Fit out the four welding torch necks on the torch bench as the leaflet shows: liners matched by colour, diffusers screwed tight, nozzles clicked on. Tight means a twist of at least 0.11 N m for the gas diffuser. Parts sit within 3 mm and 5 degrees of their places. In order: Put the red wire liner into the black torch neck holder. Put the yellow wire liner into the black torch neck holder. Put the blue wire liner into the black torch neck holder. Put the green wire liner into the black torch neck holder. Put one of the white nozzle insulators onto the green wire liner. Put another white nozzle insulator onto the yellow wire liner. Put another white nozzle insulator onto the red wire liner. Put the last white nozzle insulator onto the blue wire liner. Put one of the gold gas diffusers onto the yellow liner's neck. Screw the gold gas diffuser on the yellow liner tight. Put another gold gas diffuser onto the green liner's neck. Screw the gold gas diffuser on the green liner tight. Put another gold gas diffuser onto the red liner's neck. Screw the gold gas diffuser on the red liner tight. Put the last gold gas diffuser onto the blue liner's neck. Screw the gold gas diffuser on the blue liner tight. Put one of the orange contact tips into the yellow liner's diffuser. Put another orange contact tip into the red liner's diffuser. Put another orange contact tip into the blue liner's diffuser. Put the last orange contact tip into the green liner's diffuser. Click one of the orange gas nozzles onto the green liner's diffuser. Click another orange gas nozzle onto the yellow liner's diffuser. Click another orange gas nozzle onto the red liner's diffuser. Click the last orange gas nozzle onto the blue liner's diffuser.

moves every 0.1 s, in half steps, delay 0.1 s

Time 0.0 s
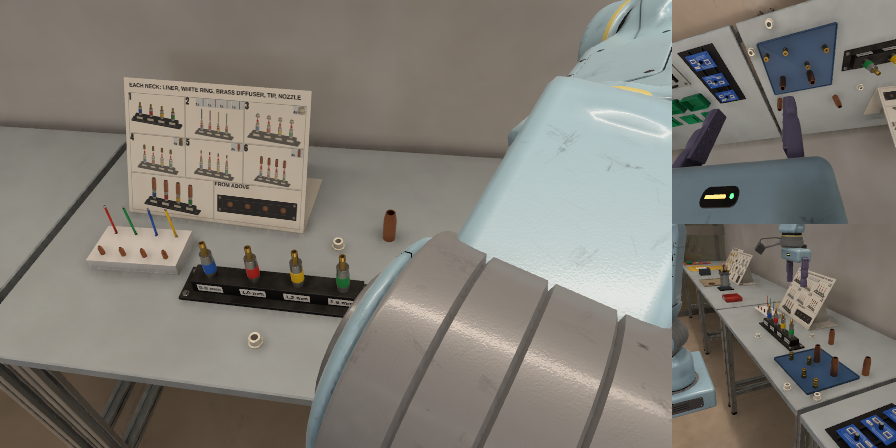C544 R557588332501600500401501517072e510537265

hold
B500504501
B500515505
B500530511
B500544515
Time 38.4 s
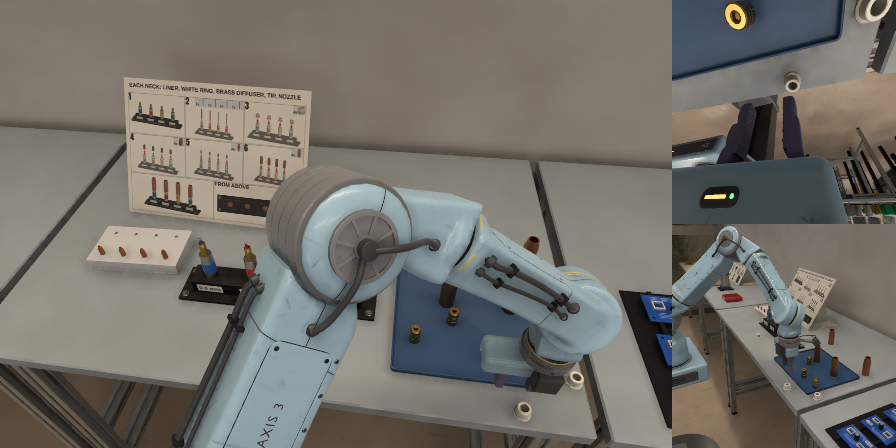C544 R566663327500600502599500484033e497566316

R520526483
R508514493
R503502497499500498500
hold
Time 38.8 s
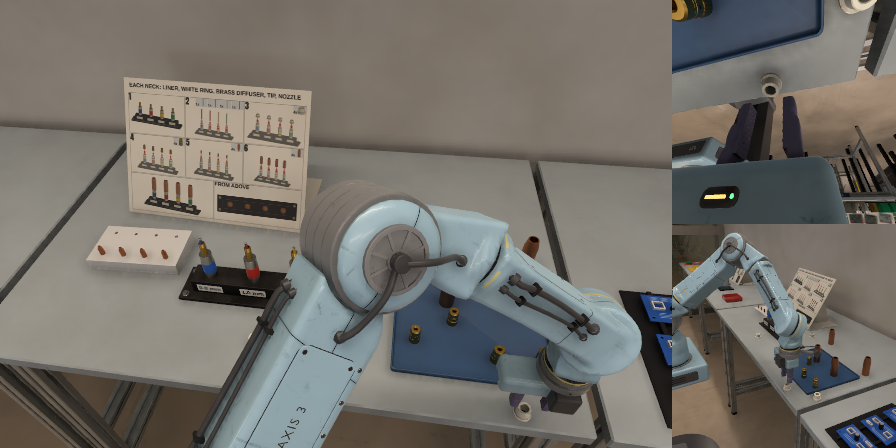C544 R570668323500600500599500484033e504571316

hold
hold
hold
R498500501
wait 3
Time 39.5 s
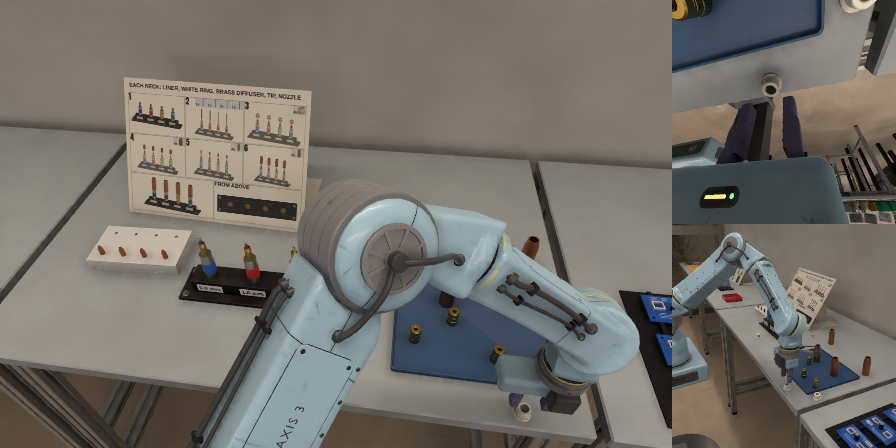C544 R570668323500600500599500484033e503571317

R499518504
R498534507
R495538506
R492528502
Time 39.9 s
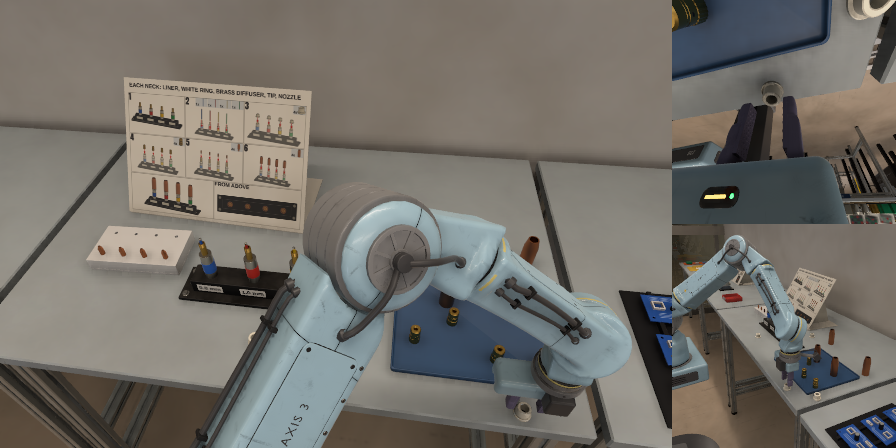C544 R570674325500600500599500484033e505574318

R494514502
R498506501
hold
R500500500500500500467
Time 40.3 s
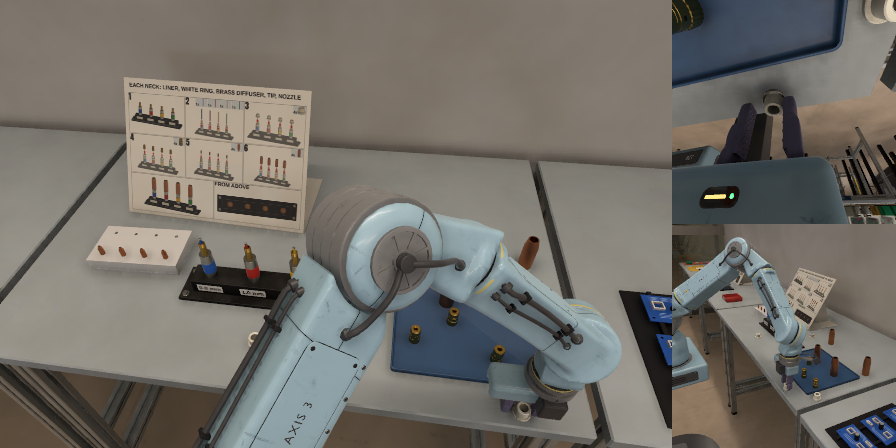C544 R569675325500600500599500484033e505575319

hold
hold
hold
hold
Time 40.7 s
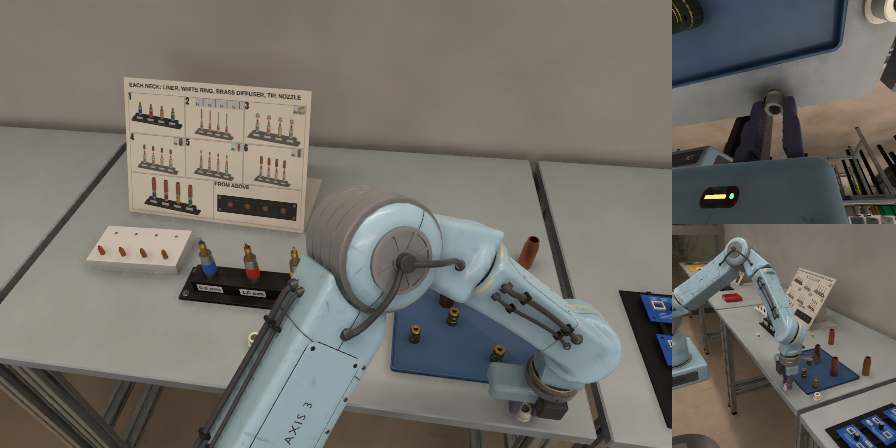C544 R569675325500600500599500484020e505575319

hold
R495484504
R485466513
R465454528
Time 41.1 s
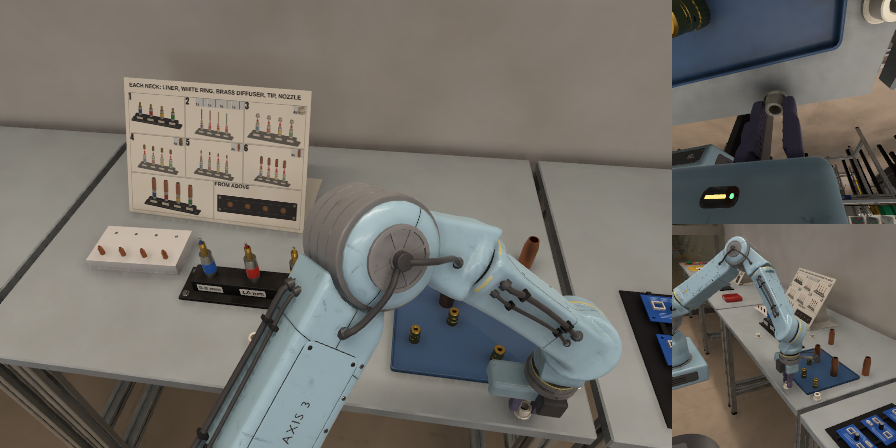C544 R568673325500600500599500484020e504574319

R445450545
R433450555
R430452556
R428454558
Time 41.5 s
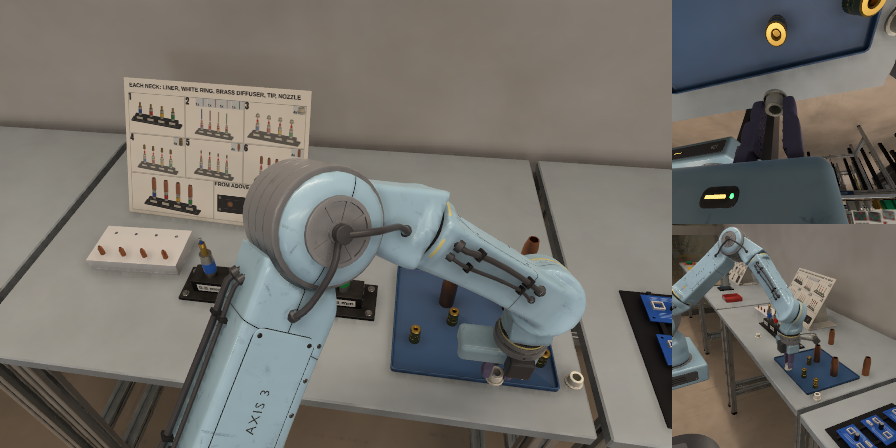C544 R556662335500600500599500484020e492567320

R425454562e436472497
R425456562
R426458559
R425460560
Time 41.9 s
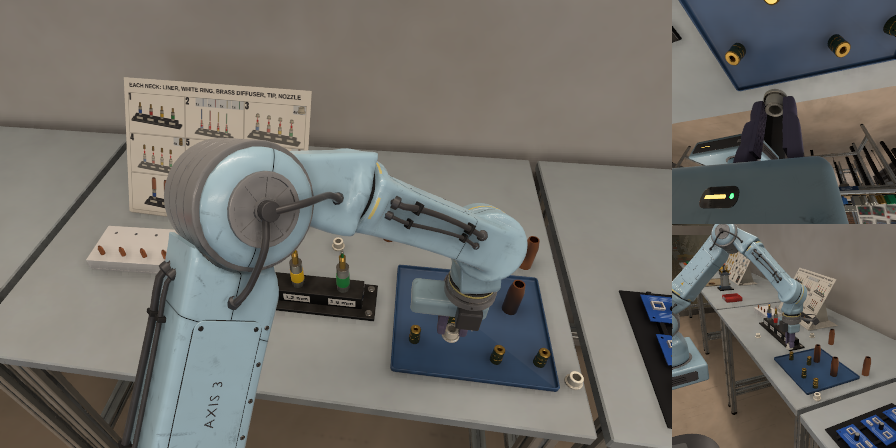C544 R540652348500600500599500484020e477561319

R426462559
R425462562
R424464564
R425468562
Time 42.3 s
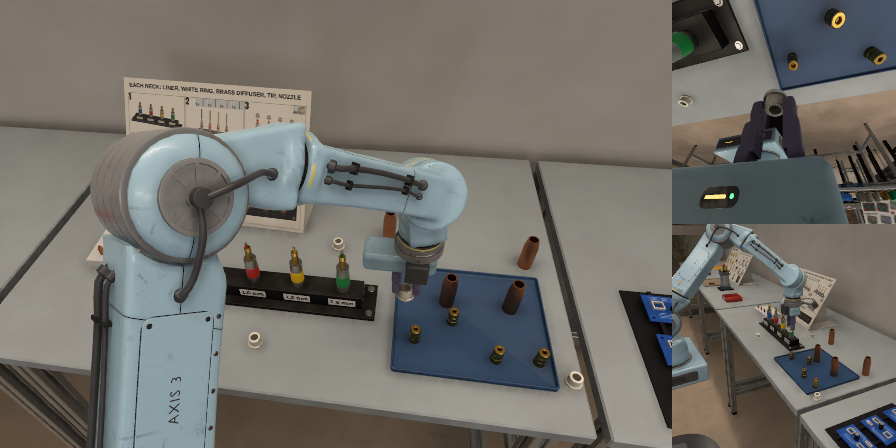C544 R521643363500600500599500484020e462558319

R423470562
R425478562
R432488555
R448500542
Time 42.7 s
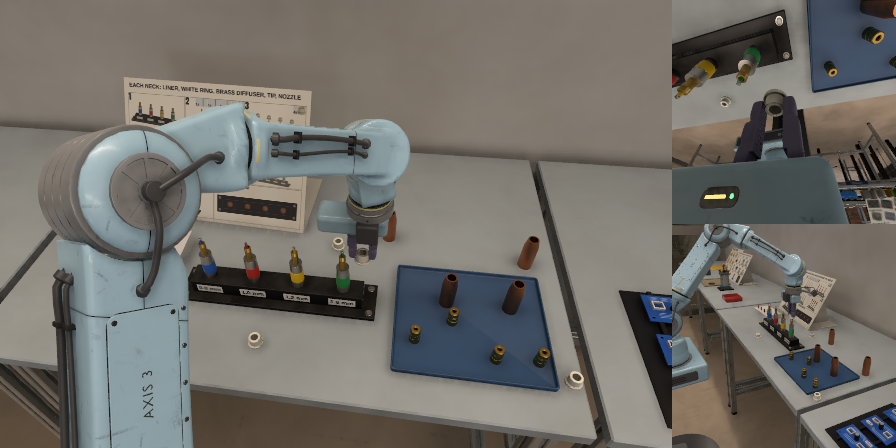C544 R507638375501600500599499484020e454558320

R465508528
R485508513
hold
hold
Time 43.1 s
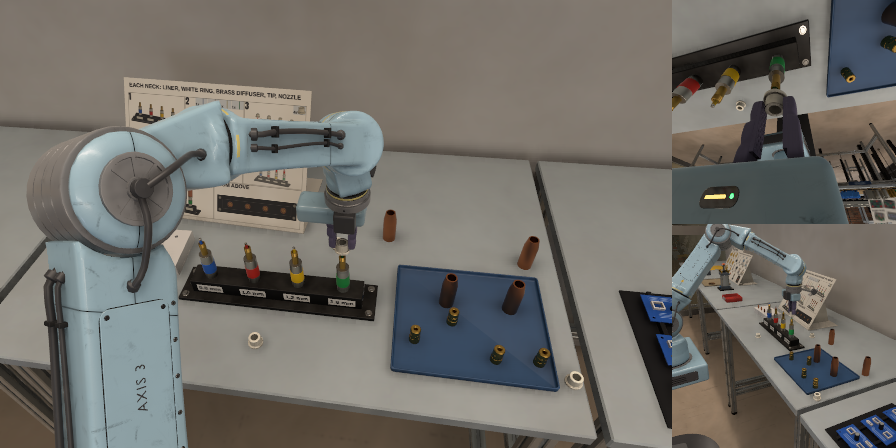C544 R500639380500600500599500484020e450560322

R500512500
R498524501498500501500
R500526500
R502522499
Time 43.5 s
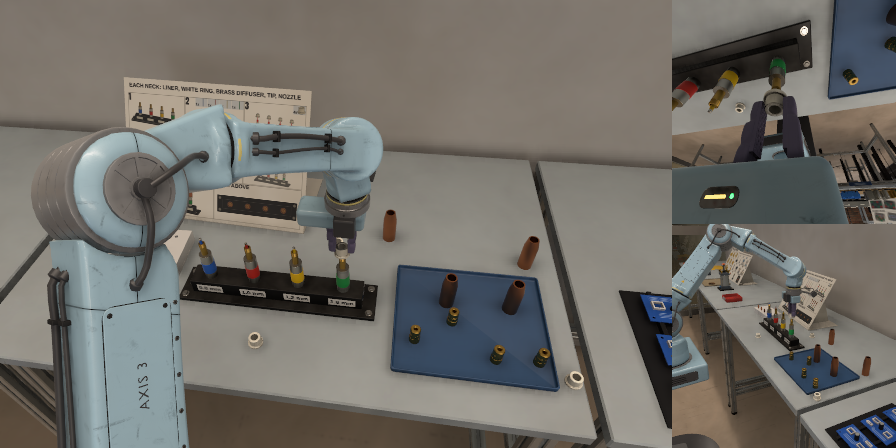C544 R500642380500600499599500484020e450561323

R500524500
R500532500
R500532500
R500524500
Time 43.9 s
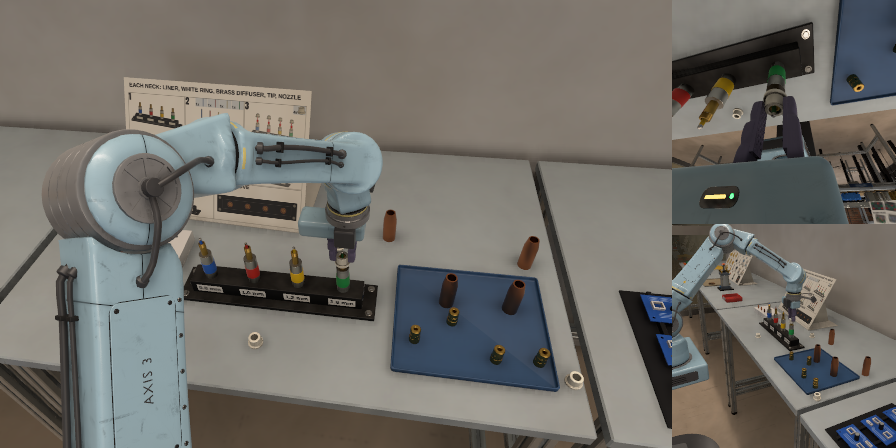C544 R500648380500600499599500484020e450563326

R499512498
hold
hold
R500502500500500500515
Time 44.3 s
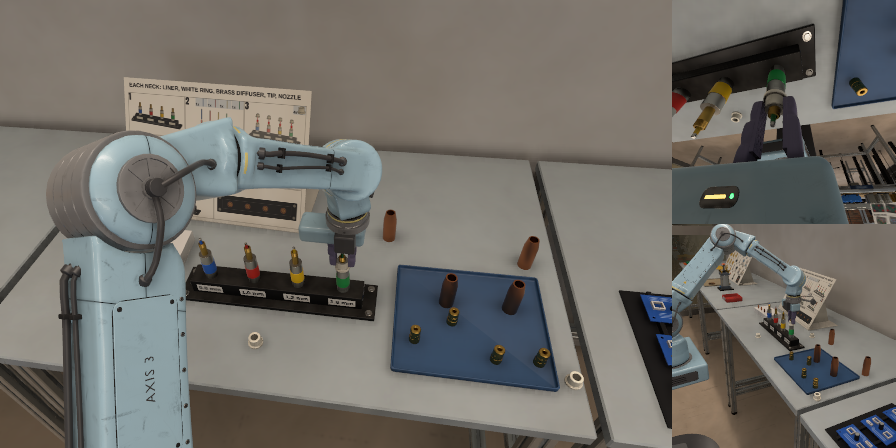C544 R500651380500600499599500484020e450564327

R500502500500500500510
hold
hold
R502496499
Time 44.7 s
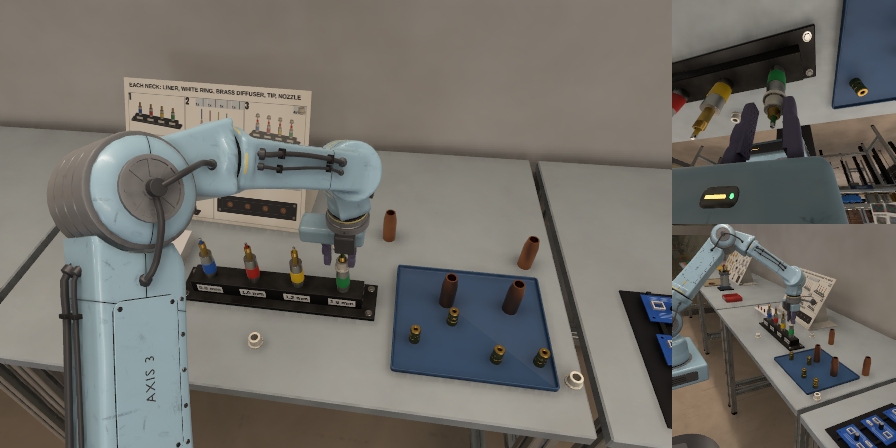C544 R500651380500600499599500484030e450565327

R504482499
R506464498500500500503
R515448495500490500500
R529444491500480500500
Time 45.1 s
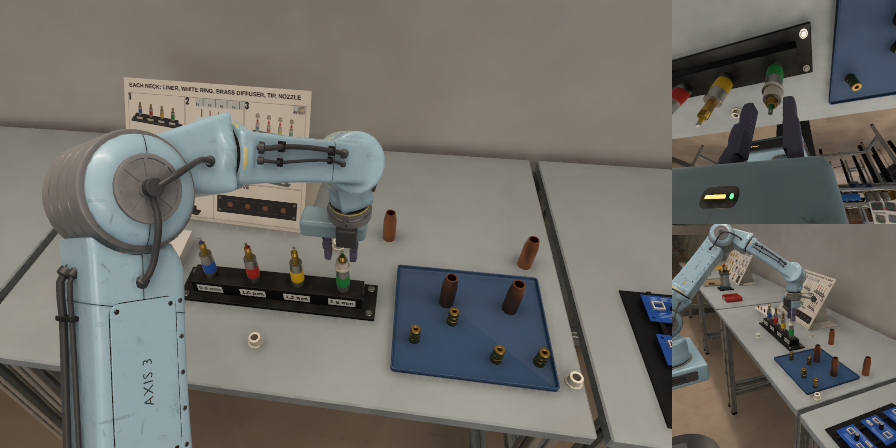C544 R501645379500600499599500485033e450563325

R550460478500472500500
R568482470500466500500
R585500464500464500500
R594510460500464500500
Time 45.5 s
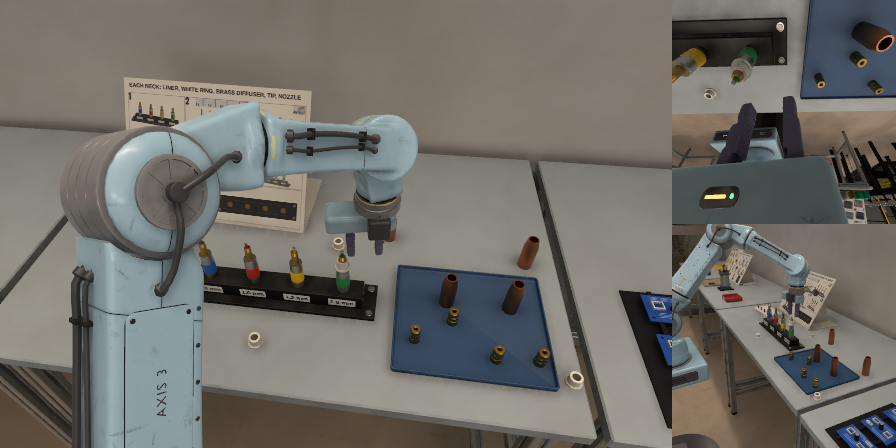C544 R513638374500600500600500507033e458559321

R597518456500466500500
R595524457500466500500
R594526460500466500500
R594528460500468500500
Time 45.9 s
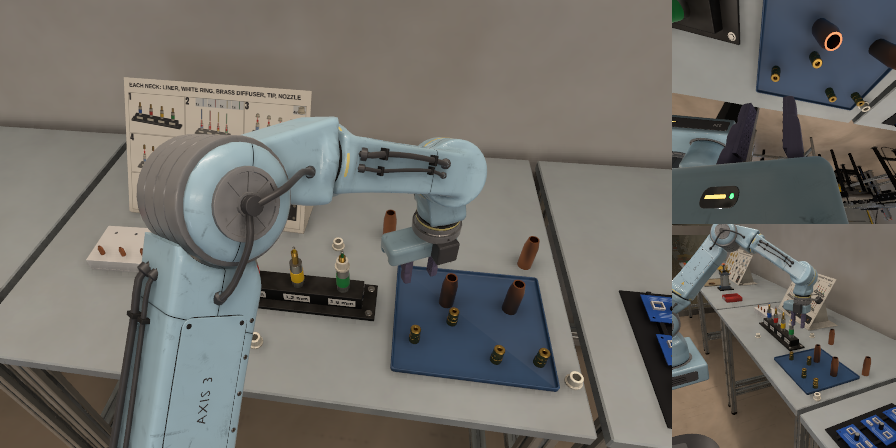C544 R534642365500600500594500533033e473560320

R598532458500468500500
R594532460500468500500
R594534458500466500500
R592534460502468499500
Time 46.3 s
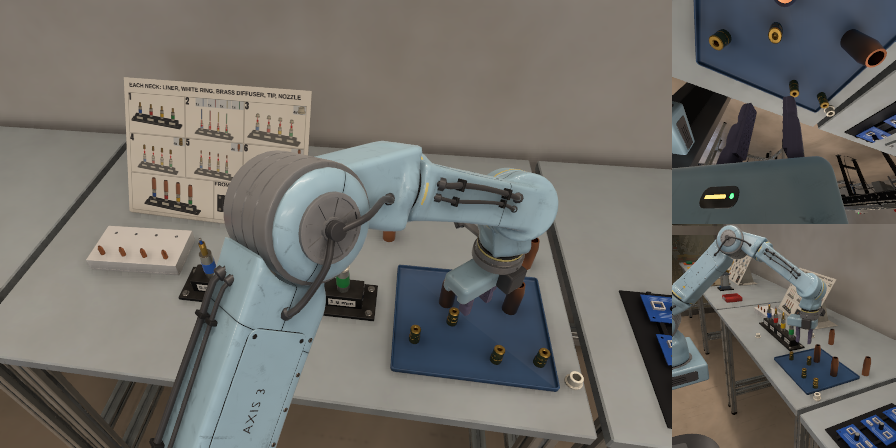C544 R555649356500600499583500555033e489565319

R594538460502468499500
R592540460500468500500
R590542461500466500500
R587542462502464499500
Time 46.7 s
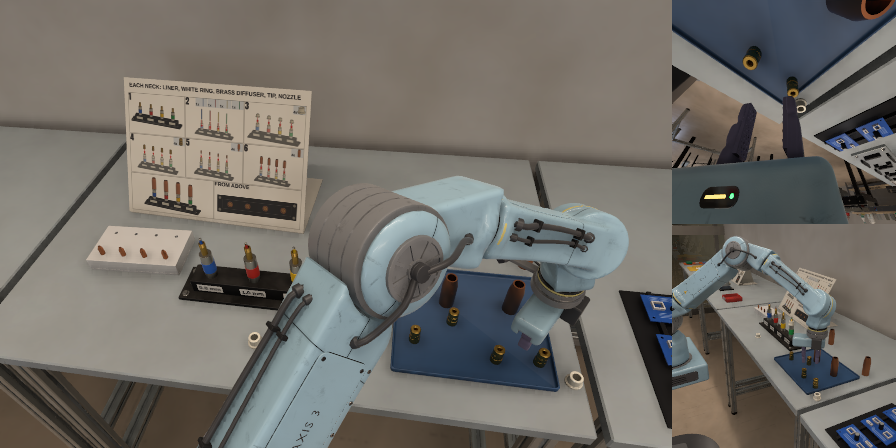C544 R576658347500600500567500574033e506573317

R575540466502466499500
R562538472500468500500
R541530483500476500500
R522518491500484500500
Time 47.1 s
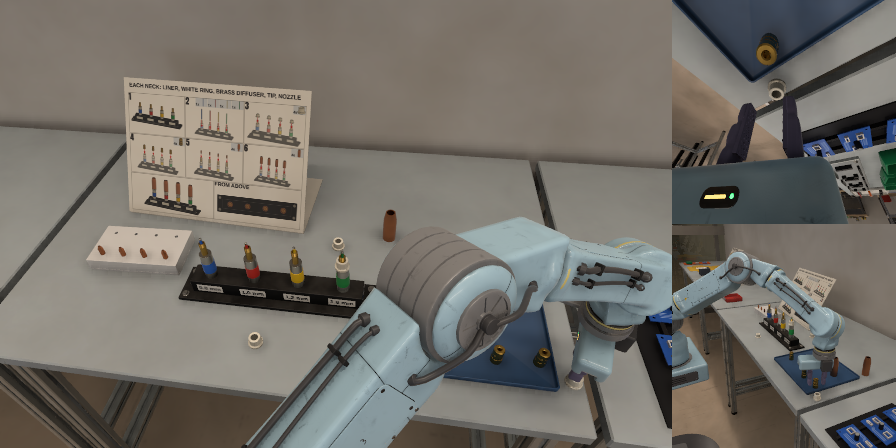C544 R591666341499600500546500589033e521583312

R509508495
R502502499499498498500
R500500500
hold
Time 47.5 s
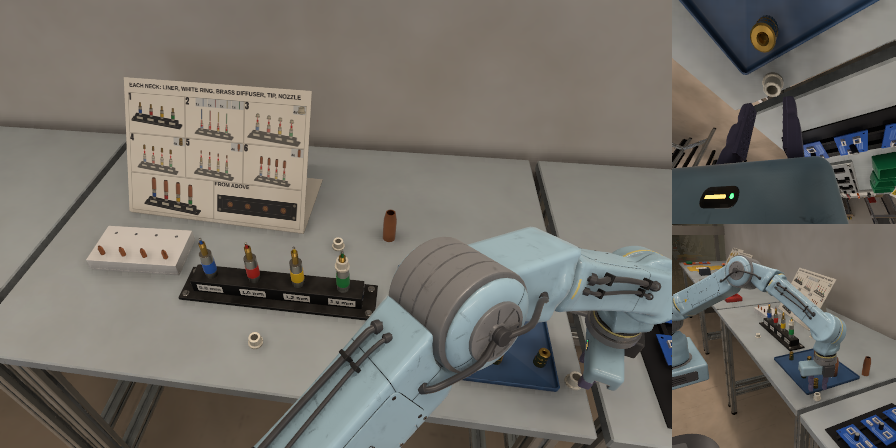C544 R593668340500600500541500591033e524586311

R500504500
R496518501
R494532502
R495534497
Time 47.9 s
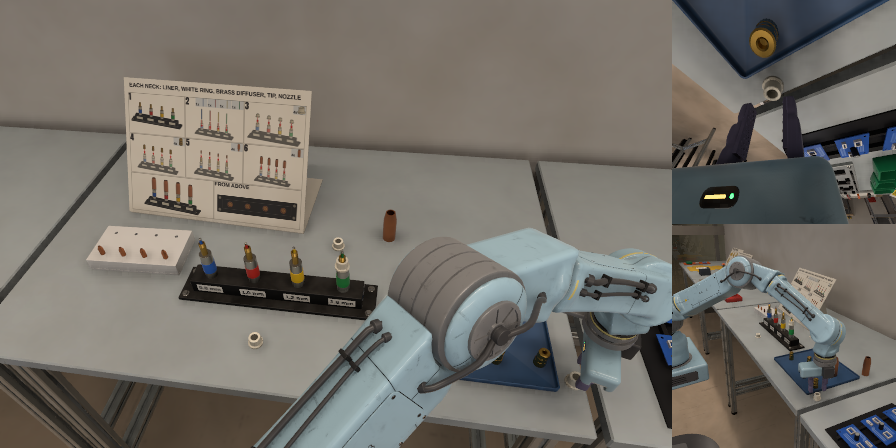C544 R592671340500600500541500591033e524587312

R496528495
R496514495
hold
R500500500
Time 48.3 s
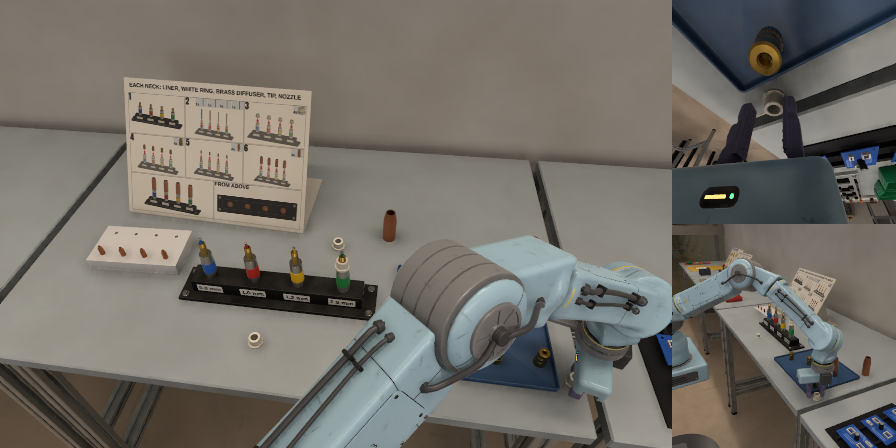C544 R592675339500600500541500591033e524588312

R500500500500500500467
R500500500
hold
hold
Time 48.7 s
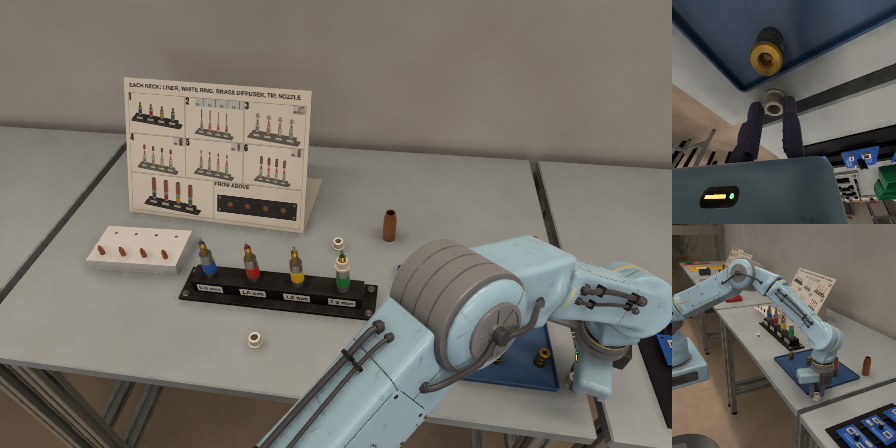C544 R592675339500600500541500591020e524588312

hold
hold
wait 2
R496480501500504500500
R489458504500508500500
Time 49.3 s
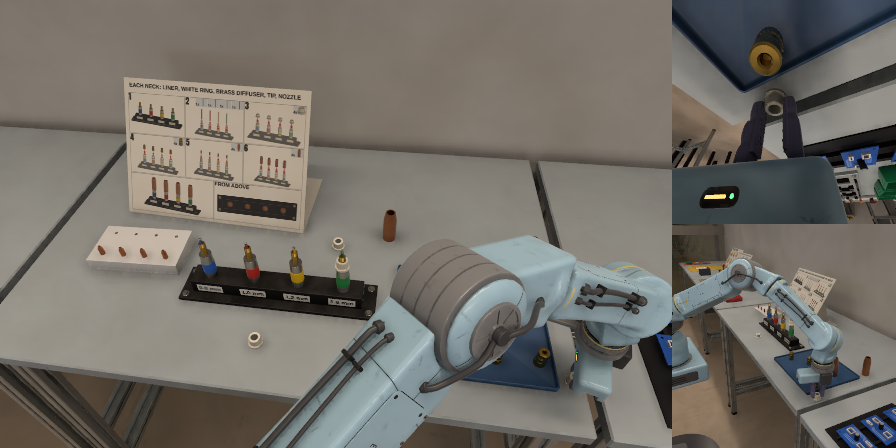C544 R592674339500600500542500591020e524587312

R474434510500514500500
R457424518500522500500
R437422526500526500500
R424432531500528500500
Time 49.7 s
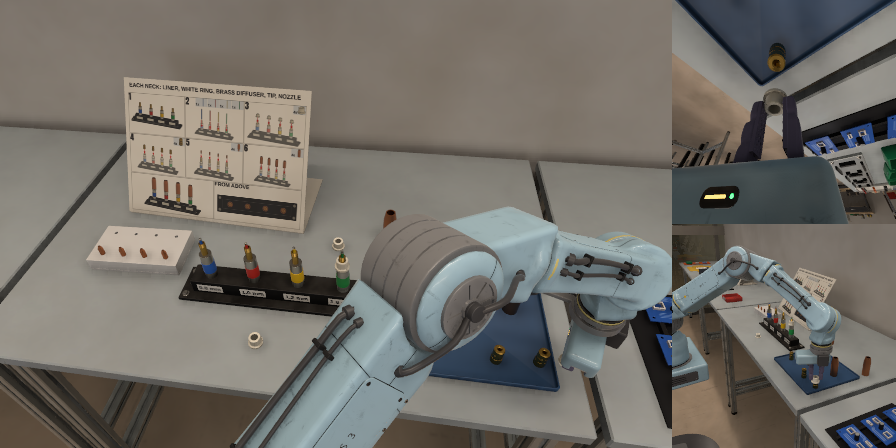C544 R585660342501600500553500585020e517580313

R414444534500528500500
R408450535501528502500
R407458538499526503500
R407464538498526501500
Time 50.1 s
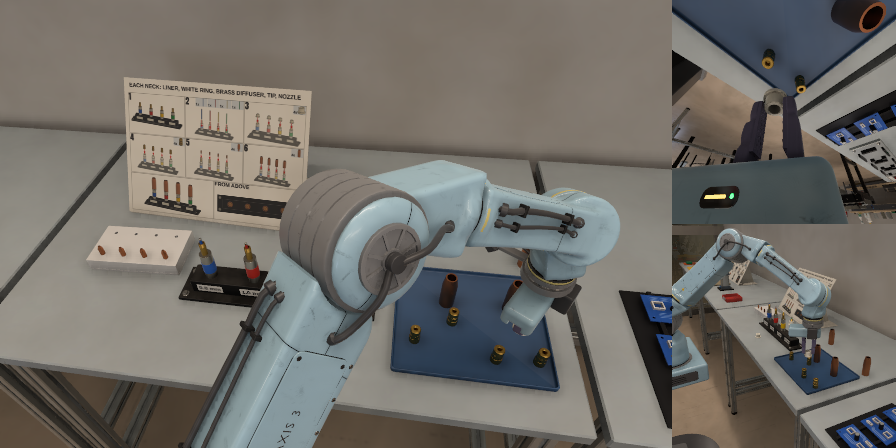C544 R565648349500600501570499571020e501567314

R405468539500526500500
R405470537500526500500e432468497
R401474540498528501500
R400476540498528501500
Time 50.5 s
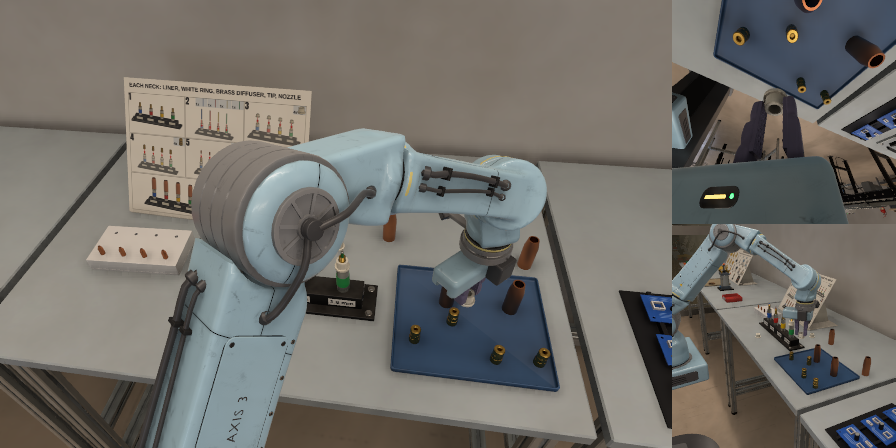C544 R542641359500600500585500553020e480558315

R401480540500526500500
R403482537500526500500
R399486538501526502500
R398488541501528502500
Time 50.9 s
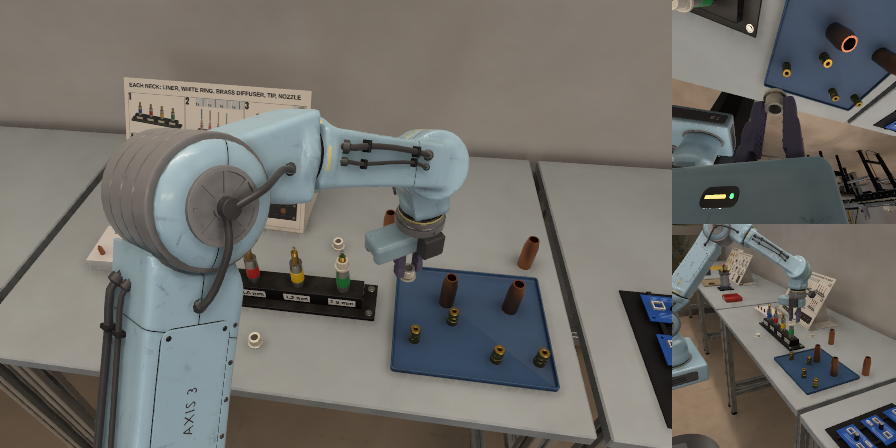C544 R523637366500600500593500538020e469556315

R401490540500528500500
R401492540500528500500
R399496538500530500500
R399502538500532500500
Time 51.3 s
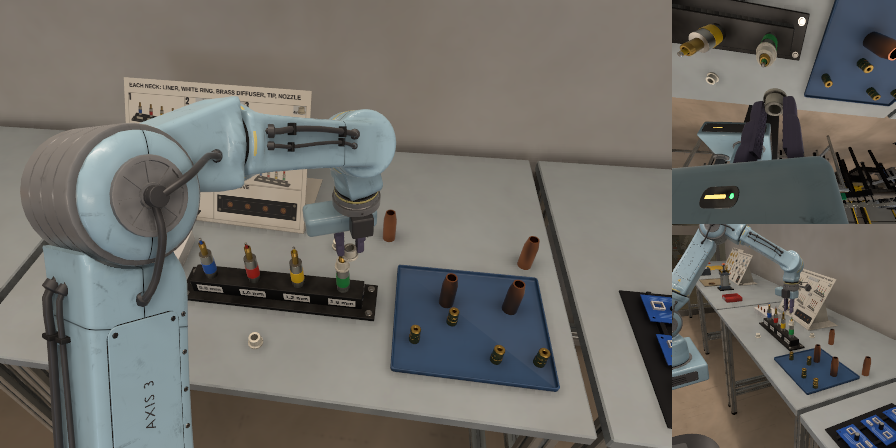C544 R500635375500600500599500517020e456554315

R410510535500532500500
R422516531500530500500
R446518521500524500500
R470514512500516500500
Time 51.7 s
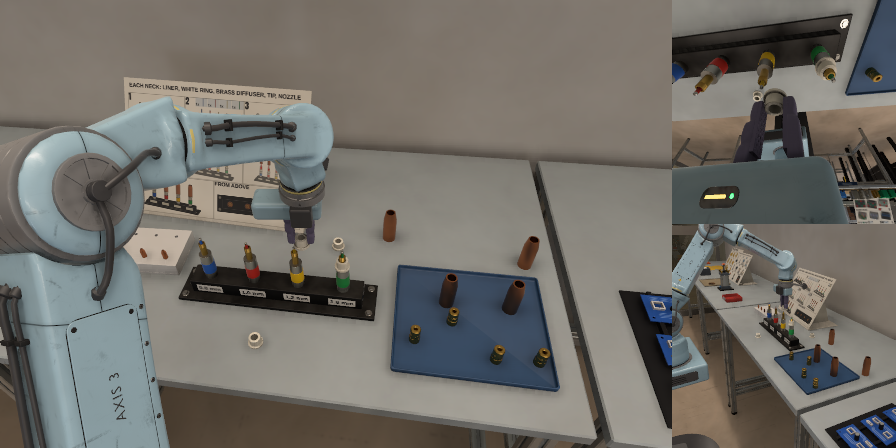C544 R482638382500600500600500493020e443557317

R489508506
R497502503501502502500
R500500500
R501500497500500500500
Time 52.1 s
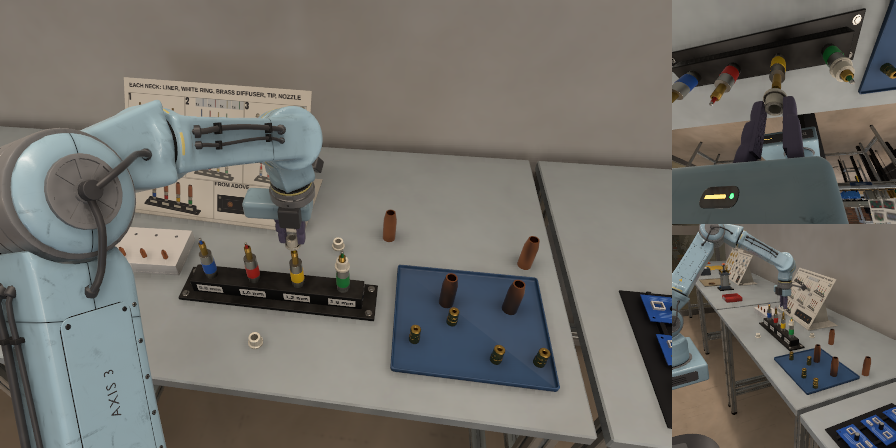C544 R479639383500600500599500488020e441558318

R500502500
R501508502
R501514502
R500516500
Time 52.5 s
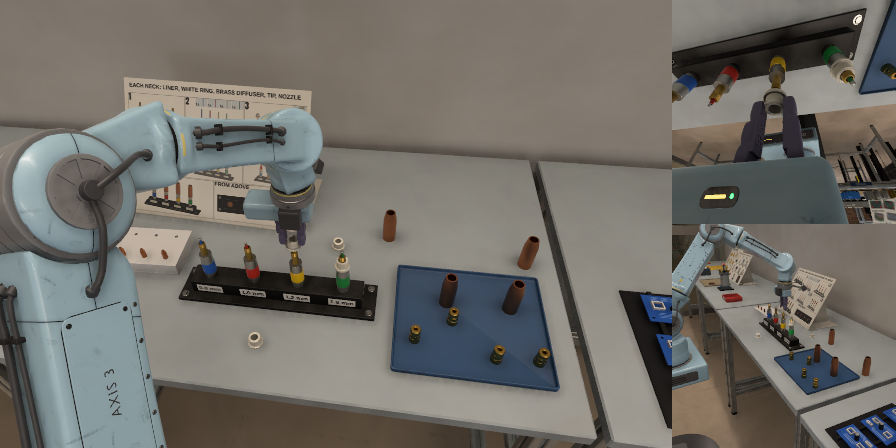C544 R479640383500600500599500488020e441559319

R500514500
R500514500
R500518500
R502526499
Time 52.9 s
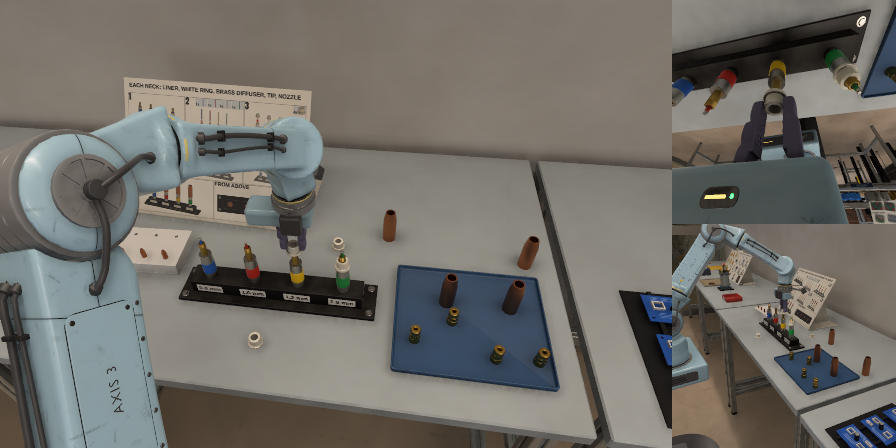C544 R479644383500600500599500488020e440560320

R502532499
R500530500
R500522500
R500514500
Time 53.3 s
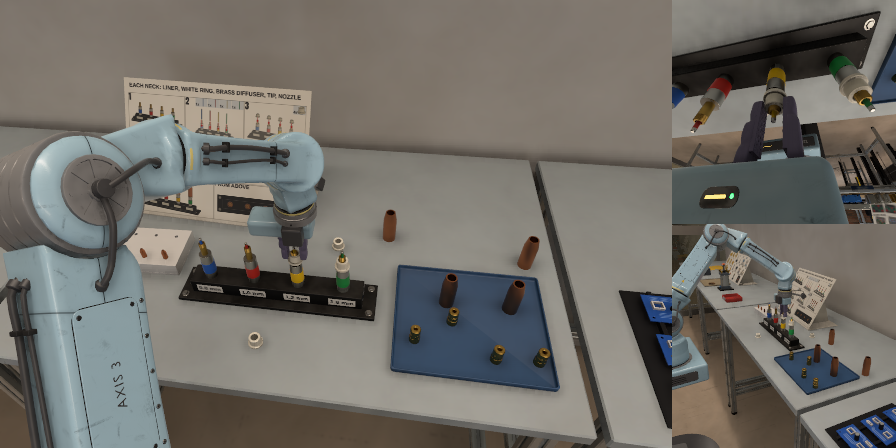C544 R479650383500600500599500488020e440562322

hold
hold
R500500500
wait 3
R500500500500500500515
R500500500500500500510
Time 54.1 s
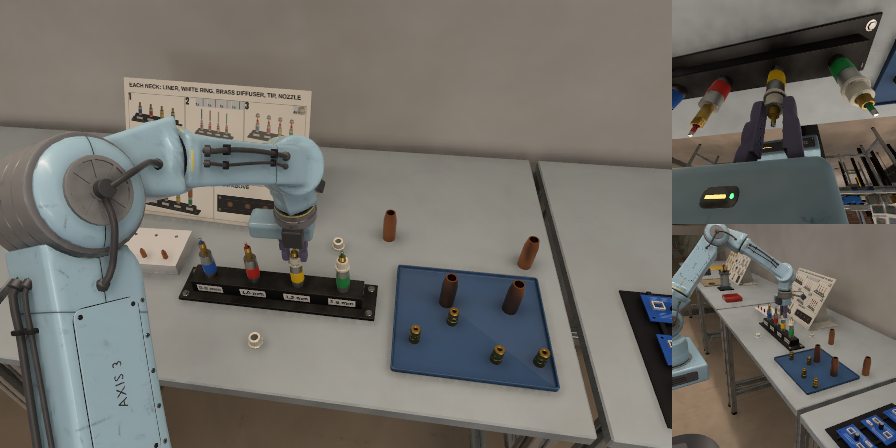C544 R479650383500600500599500488020e440562323

hold
hold
R502494499
R504478499
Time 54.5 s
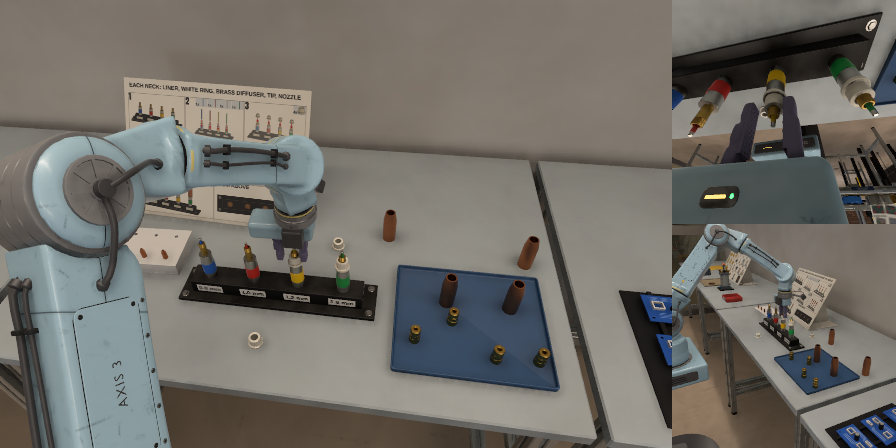C544 R479650383500600500599500488030e440562323

R511462507500500500503
R520458529
R533474550
R543516568
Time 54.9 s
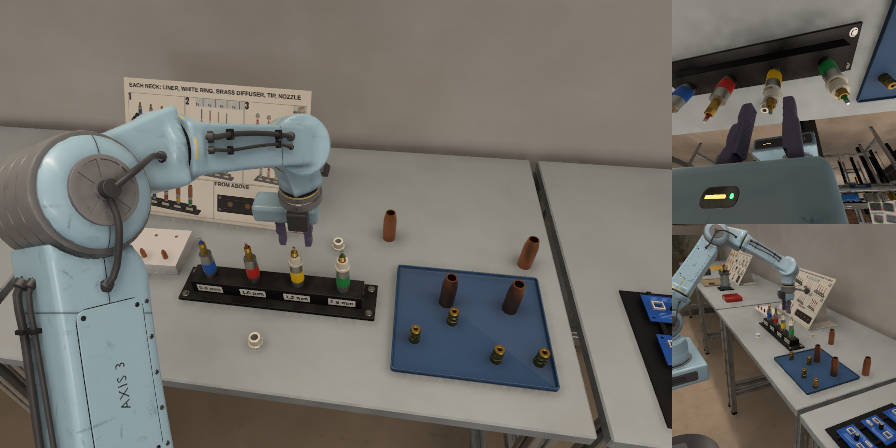C544 R483643387500600500599500488033e442562323

R550550577
R550570578
R545570570
R542574566
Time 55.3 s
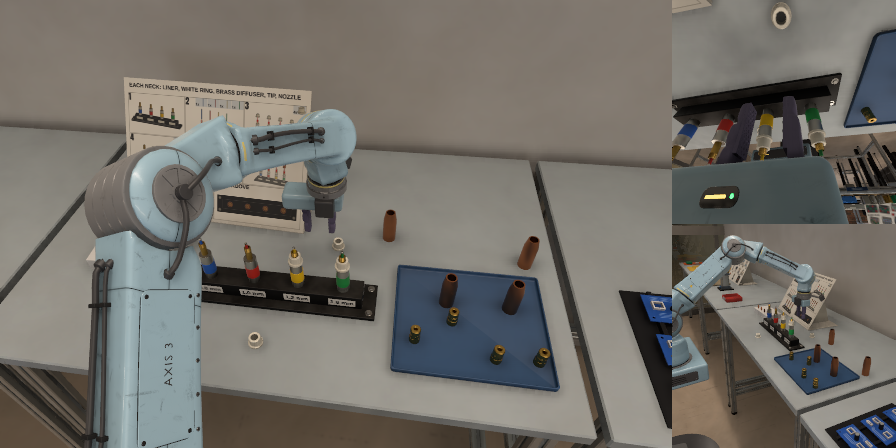C544 R494655405500600499599500488033e453580340

R534570554
R524556534
R512538519
R505518509
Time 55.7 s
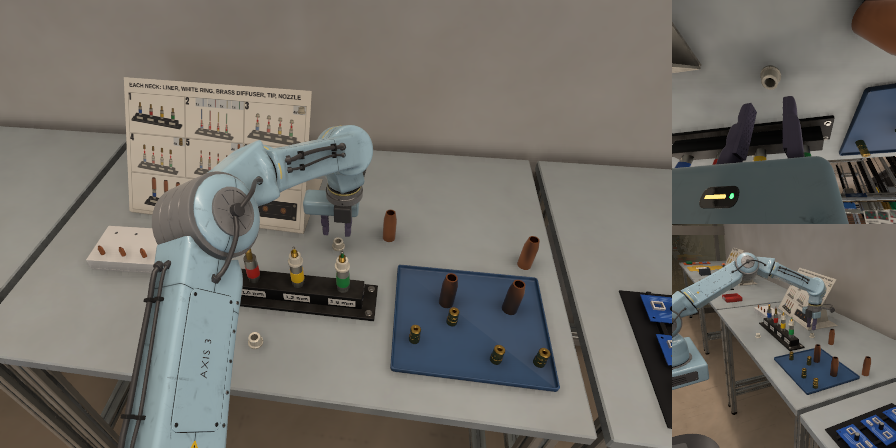C544 R500667413500600499599500488033e458592347

R501504502
hold
hold
R497518505
R494534508
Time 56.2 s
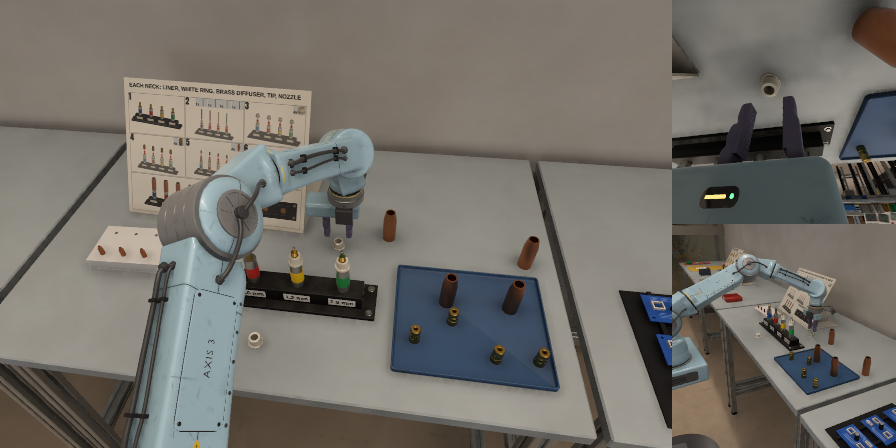C544 R500668414500600500599500488033e459594348

R494538506
R492526502
R496516501
hold
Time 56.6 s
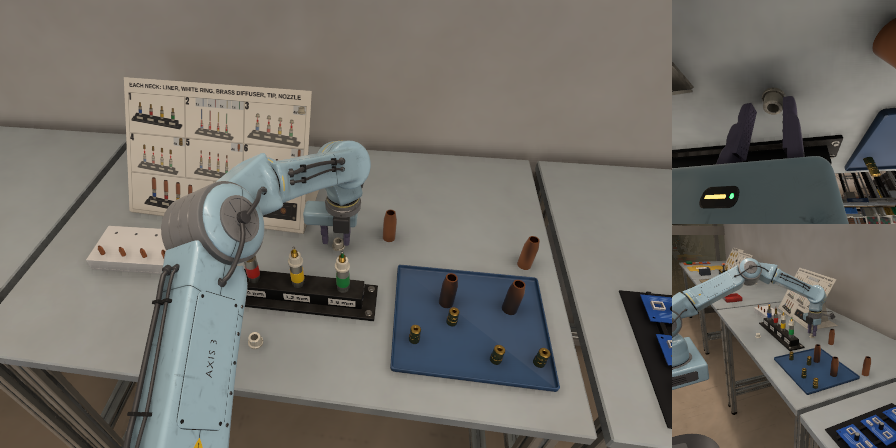C544 R498675415500600500599500488033e459598349

hold
R499498498500502500467
hold
hold
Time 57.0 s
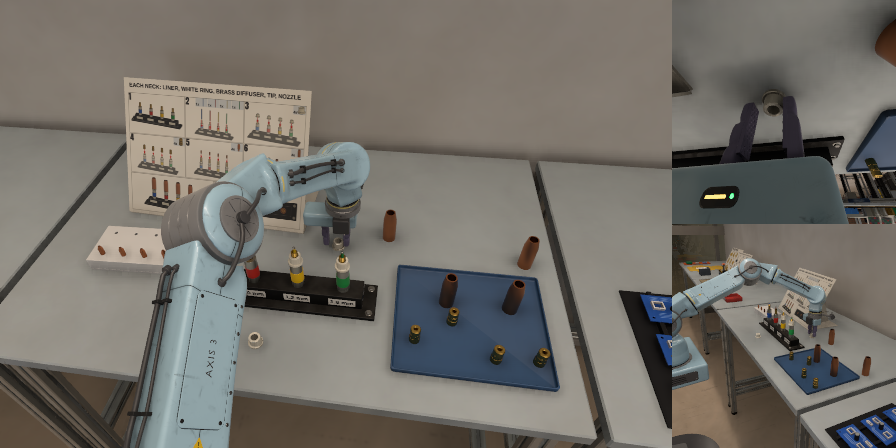C544 R498675415500600500599500487020e458598349

hold
hold
hold
R497480499
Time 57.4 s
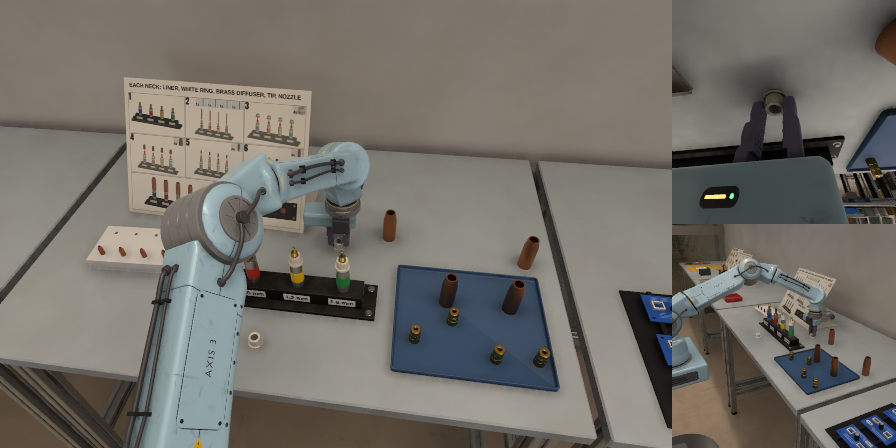C544 R498675415500600500599500487020e458598349

R492458496500498500500
R479434486
R462422474
R449418464500498500500
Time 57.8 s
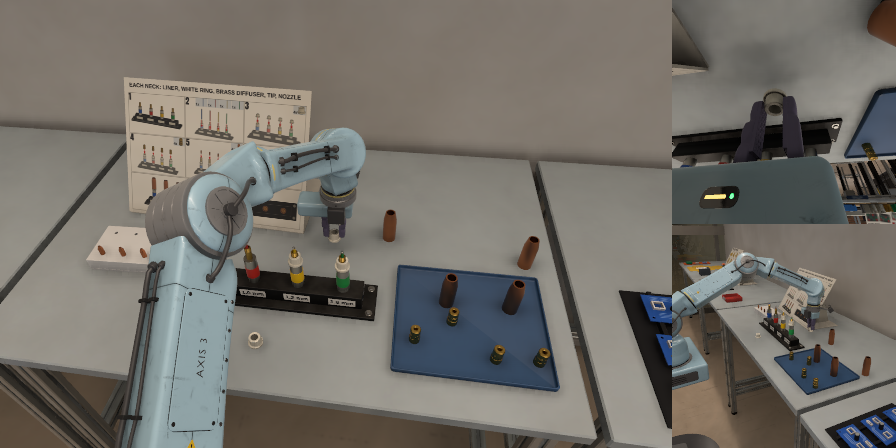C544 R494662412500600500599500488020e454588345

R440422458
R434428452
R429434449498498501500
R427442448
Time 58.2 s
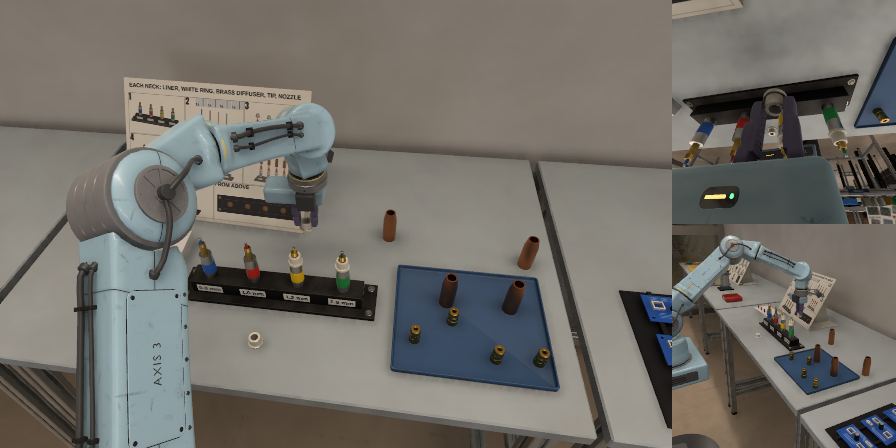C544 R480646402500600501599500490020e443572333

R422448445
R421456443499498498500
R427470448
R446494461498498501500
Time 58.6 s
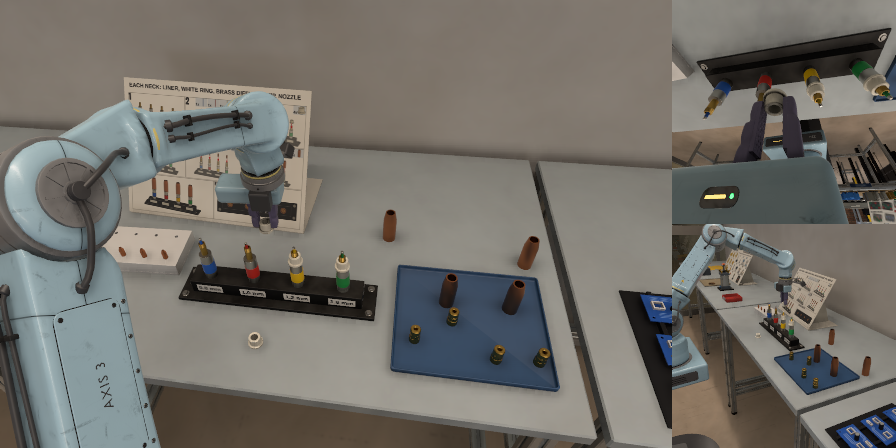C544 R465638391500600501600500491020e435563322

R465510475
R484512488
hold
hold
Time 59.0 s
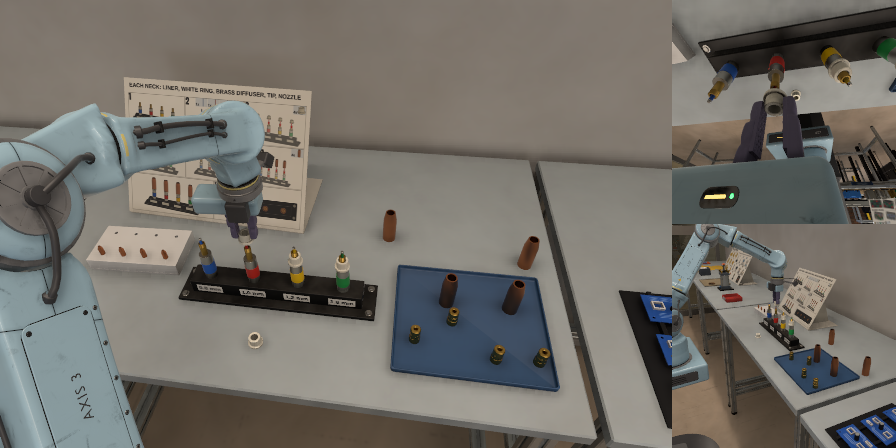C544 R459639387500600500600500492020e430559316

hold
R498508501
R498516501
R498516501
R500514500
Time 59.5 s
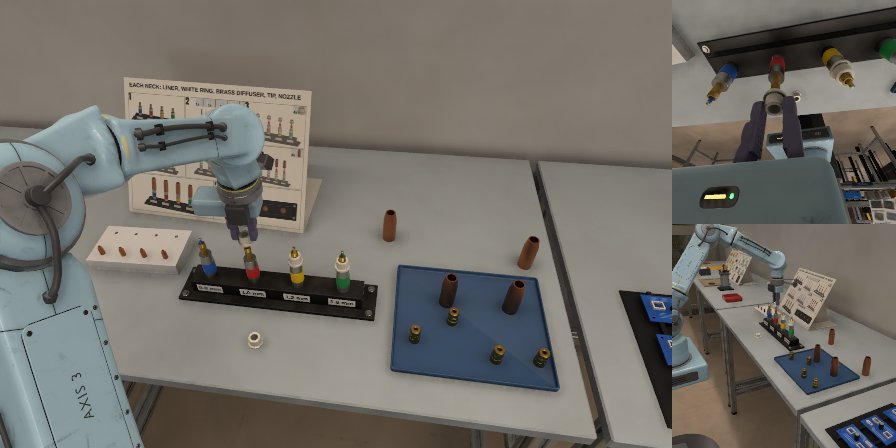C544 R458640387500600500600500492020e430560317

R500516500
R500518500
R500524500
R500532500
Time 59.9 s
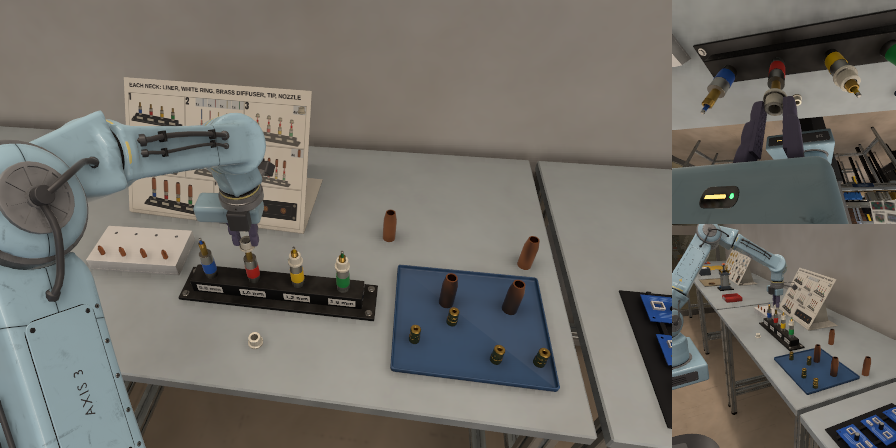C544 R458644387500600500600500492020e429561318

R500532500
R500524500
R502512499
hold
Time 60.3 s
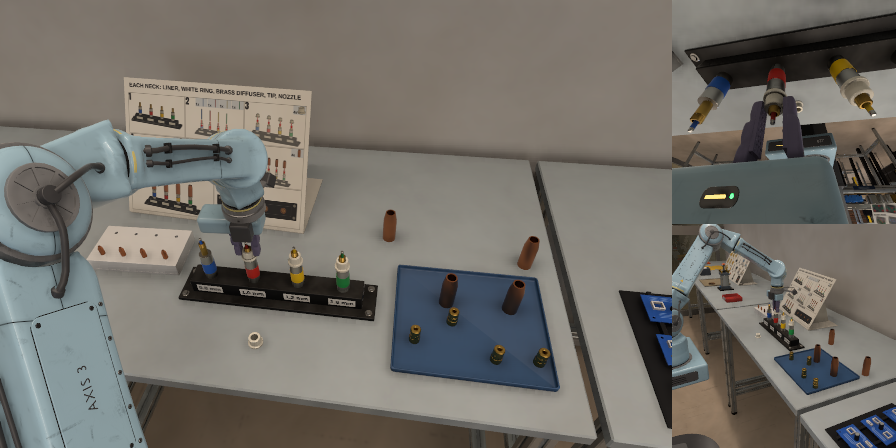C544 R458650387500600500600500492020e429563320

R500502500
hold
R500502500499500498514
R500502500499500498510
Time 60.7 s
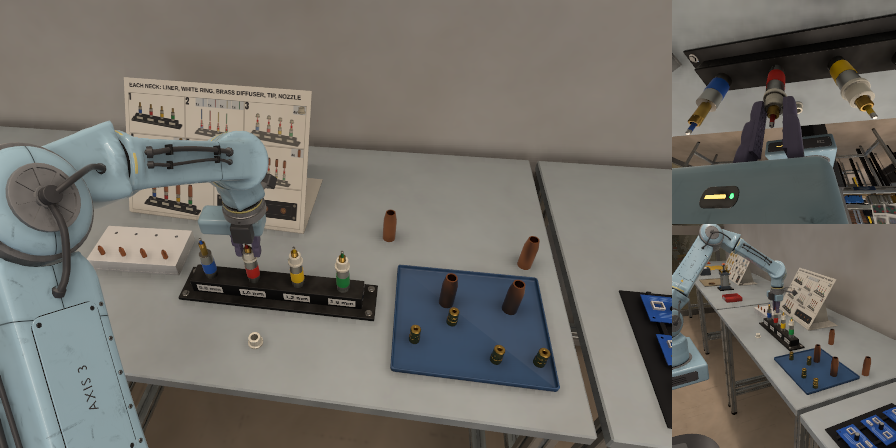C544 R458650387500600500600500492020e429563321

hold
hold
R500496500
R503480501
